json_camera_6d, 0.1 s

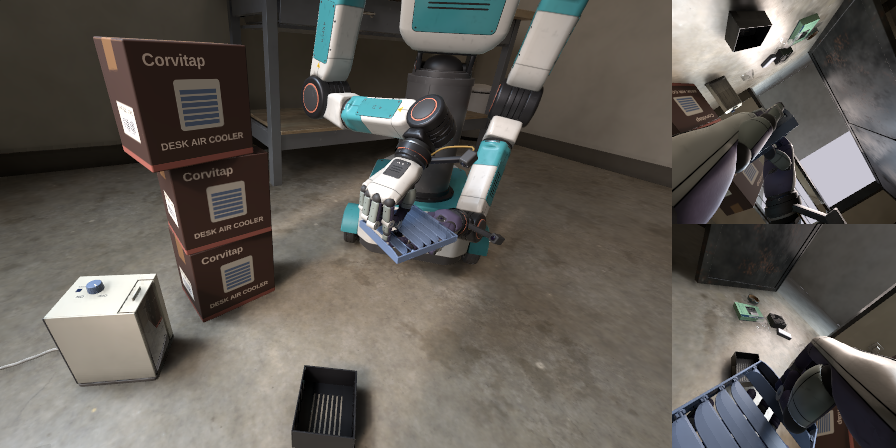R 89 22 567, -12 91 41, -68 23 -70, 0, tips 22 45 80, 18 49 119, 6 36 87, -8 32 78, -19 32 71. L 182 -32 578, -27 -56 -78, 77 -61 17, 27, tips 55 -104 74, 27 -141 92, 5 -150 97, -17 -142 92, -40 -121 80. Camera 575, 5 -87 -49
{"right": {"position": [0.089, 0.022, 0.567], "rotation": [0.728, 0.356, -0.585, -0.675, 0.228, -0.701], "gripper": 0.000, "thumb": [0.022, 0.045, 0.080], "index": [0.018, 0.049, 0.119], "middle": [0.006, 0.036, 0.087], "ring": [-0.008, 0.032, 0.078], "little": [-0.019, 0.032, 0.071]}, "left": {"position": [0.182, -0.032, 0.578], "rotation": [0.572, 0.557, -0.602, 0.774, -0.609, 0.172], "gripper": 0.027, "thumb": [0.055, -0.104, 0.074], "index": [0.027, -0.141, 0.092], "middle": [0.005, -0.150, 0.097], "ring": [-0.017, -0.142, 0.092], "little": [-0.040, -0.121, 0.080]}}

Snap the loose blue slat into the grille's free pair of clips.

{"right": {"position": [0.084, 0.023, 0.565], "rotation": [0.728, 0.356, -0.586, -0.676, 0.229, -0.701], "gripper": 0.000, "thumb": [0.021, 0.045, 0.080], "index": [0.018, 0.049, 0.119], "middle": [0.006, 0.036, 0.087], "ring": [-0.009, 0.032, 0.079], "little": [-0.019, 0.032, 0.070]}, "left": {"position": [0.182, -0.033, 0.578], "rotation": [0.572, 0.557, -0.602, 0.774, -0.609, 0.173], "gripper": 0.027, "thumb": [0.055, -0.104, 0.074], "index": [0.027, -0.141, 0.092], "middle": [0.005, -0.149, 0.098], "ring": [-0.017, -0.142, 0.092], "little": [-0.040, -0.120, 0.080]}}
